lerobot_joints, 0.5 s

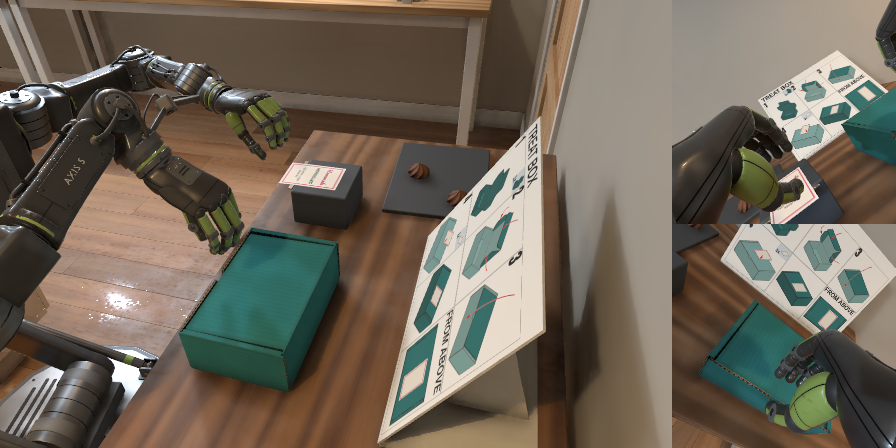R joints 101 24 -77 102 64 -103 82, 508 -64 136, 3 -1 -100, 98 -20 4, 29, tips 15 23 125, 21 65 125, 4 68 125, -12 68 122, -28 68 109. L joints 79 70 -71 118 55 -24 42, 541 183 147, 55 -42 -72, -64 34 -69, 32, tips 15 -21 124, 21 -68 125, 4 -68 125, -12 -69 122, -27 -72 109. Torso joints 225. Base. Camera 770 -661 636, -10 78 -62, 99 9 -5
{"right_j1.pos": 101.4, "right_j2.pos": 24.2, "right_j3.pos": -76.6, "right_j4.pos": 101.9, "right_j5.pos": 63.9, "right_j6.pos": -103.4, "right_j7.pos": 82.2, "right_grip.pos": 30, "right_thumb_x.pos": 15.2, "right_thumb_y.pos": 23.3, "right_thumb_z.pos": 124.6, "right_index_x.pos": 20.9, "right_index_y.pos": 65.3, "right_index_z.pos": 125.4, "right_middle_x.pos": 3.9, "right_middle_y.pos": 68.4, "right_middle_z.pos": 125.1, "right_ring_x.pos": -12.3, "right_ring_y.pos": 67.6, "right_ring_z.pos": 121.9, "right_little_x.pos": -28.0, "right_little_y.pos": 67.9, "right_little_z.pos": 109.5, "left_j1.pos": 79.3, "left_j2.pos": 70.3, "left_j3.pos": -70.8, "left_j4.pos": 118.2, "left_j5.pos": 54.5, "left_j6.pos": -23.8, "left_j7.pos": 41.6, "left_grip.pos": 34, "left_thumb_x.pos": 15.2, "left_thumb_y.pos": -20.8, "left_thumb_z.pos": 124.4, "left_index_x.pos": 21.1, "left_index_y.pos": -68.4, "left_index_z.pos": 125.3, "left_middle_x.pos": 4.2, "left_middle_y.pos": -67.8, "left_middle_z.pos": 125.0, "left_ring_x.pos": -12.4, "left_ring_y.pos": -69.2, "left_ring_z.pos": 121.6, "left_little_x.pos": -27.4, "left_little_y.pos": -71.7, "left_little_z.pos": 108.9, "t1.pos": 225.1, "forward.pos": 0.0, "left.pos": 0.0, "turn_left.pos": 0.0}

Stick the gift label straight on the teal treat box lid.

{"right_j1.pos": 101.3, "right_j2.pos": 24.2, "right_j3.pos": -76.7, "right_j4.pos": 102.0, "right_j5.pos": 63.7, "right_j6.pos": -103.4, "right_j7.pos": 82.2, "right_grip.pos": 10, "right_thumb_x.pos": 15.3, "right_thumb_y.pos": 34.7, "right_thumb_z.pos": 123.6, "right_index_x.pos": 20.9, "right_index_y.pos": 57.8, "right_index_z.pos": 125.5, "right_middle_x.pos": 3.9, "right_middle_y.pos": 58.3, "right_middle_z.pos": 125.2, "right_ring_x.pos": -12.4, "right_ring_y.pos": 58.5, "right_ring_z.pos": 121.7, "right_little_x.pos": -27.1, "right_little_y.pos": 60.6, "right_little_z.pos": 109.5, "left_j1.pos": 54.3, "left_j2.pos": 75.5, "left_j3.pos": -54.6, "left_j4.pos": 126.3, "left_j5.pos": 14.0, "left_j6.pos": -25.3, "left_j7.pos": 79.4, "left_grip.pos": 29, "left_thumb_x.pos": 15.3, "left_thumb_y.pos": -25.3, "left_thumb_z.pos": 125.0, "left_index_x.pos": 21.1, "left_index_y.pos": -68.4, "left_index_z.pos": 125.1, "left_middle_x.pos": 3.7, "left_middle_y.pos": -68.1, "left_middle_z.pos": 124.8, "left_ring_x.pos": -12.4, "left_ring_y.pos": -69.2, "left_ring_z.pos": 121.7, "left_little_x.pos": -27.3, "left_little_y.pos": -70.7, "left_little_z.pos": 108.9, "t1.pos": 225.1, "forward.pos": 0.0, "left.pos": 0.0, "turn_left.pos": 0.0}
